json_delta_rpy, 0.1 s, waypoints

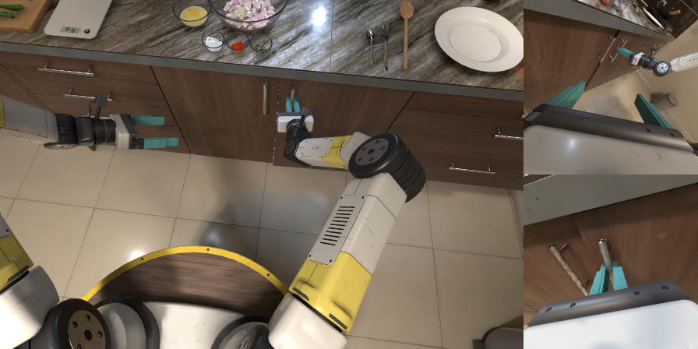R 845 -159 718, 93 14 -35, 15 -99 0, 12. L 618 199 823, 42 -75 -51, -71 -62 33, 110. Camera 191 -132 1586, 39 5 -92, 12 -99 0

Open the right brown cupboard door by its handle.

{"right": {"position": {"x": -69.5, "y": -8.4, "z": 0.0}, "rotation": {"roll": -0.1, "pitch": 0.0, "yaw": -0.1}, "grip": 0.00}, "left": {"position": {"x": 0.0, "y": -0.2, "z": 0.4}, "rotation": {"roll": 0.0, "pitch": -0.1, "yaw": 0.0}}}
